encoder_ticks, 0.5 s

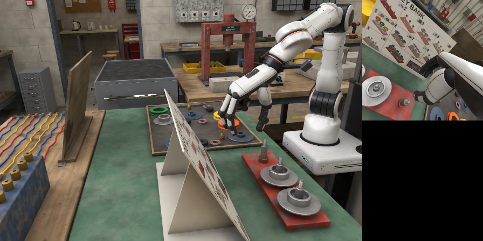R joints -40 2 99 -47 63 37, 544 314 147, -1 0 -100, 100 -3 -1, 62, tips 22 25 176, 34 109 178, 9 108 178, -14 57 94, -30 56 85. Torso joints 347. Base. Camera 854 1090 501, -12 -92 -37, -99 14 -3
1591,2068,3178,1516,2768,2472,62,22,25,176,34,109,178,9,108,178,-14,57,94,-30,56,85,347,0,0,2048

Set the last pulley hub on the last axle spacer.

1764,2049,3222,1627,2649,2329,62,22,24,176,34,109,178,9,108,178,-14,57,94,-30,56,85,347,0,0,2048
